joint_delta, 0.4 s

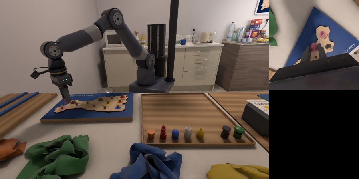R joints 17 50 55 0 75 -3, 610 -169 891, -1 1 -100, -25 -97 -1, 26. Torso joints 421. Base. Camera 944 394 1170, -80 -45 -40, -47 88 -4

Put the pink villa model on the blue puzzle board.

R539546439499512456474
